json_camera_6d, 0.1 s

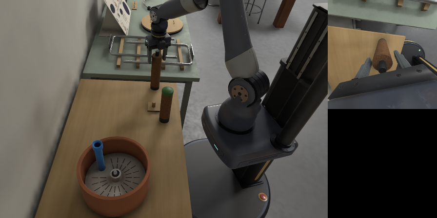R -34 -242 1179, -8 71 70, 90 -26 36, 67. Base. Camera 839, 8 -71 -70
{"arm": {"position": [-0.034, -0.242, 1.179], "rotation": [-0.439, -0.656, 0.614, 0.895, -0.260, 0.363], "gripper": 0.067}, "base": [0.000, 0.000, 0.000]}

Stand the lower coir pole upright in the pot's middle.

{"arm": {"position": [-0.034, -0.235, 1.185], "rotation": [-0.439, -0.657, 0.613, 0.895, -0.259, 0.363], "gripper": 0.064}, "base": [0.000, 0.000, 0.000]}
